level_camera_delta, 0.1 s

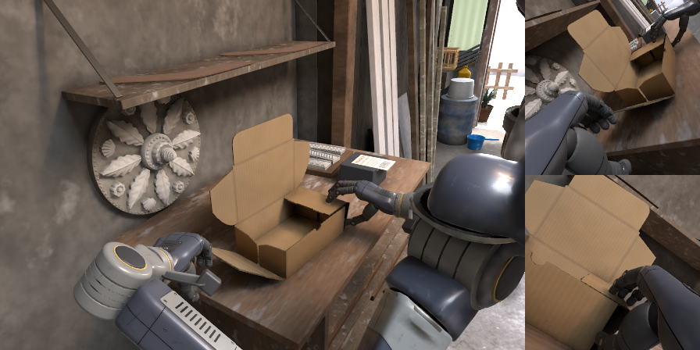R 170 501 826, -65 67 35, -53 -74 41, 56, tips 14 18 124, 22 87 125, 4 91 125, -13 86 122, -28 80 109. L -136 438 524, 9 93 37, -20 37 -90, 51, tips 15 -14 124, 21 -80 125, 4 -80 125, -12 -81 122, -28 -83 109. Base. Camera 559, -2 42 91, 100 6 0

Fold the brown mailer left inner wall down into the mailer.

R498514505498501496485t501504500i499491500m500492500r501499500l500500500 L504534508509501498501t500501500i500499500m500501500r500500500l500500500 B500500500
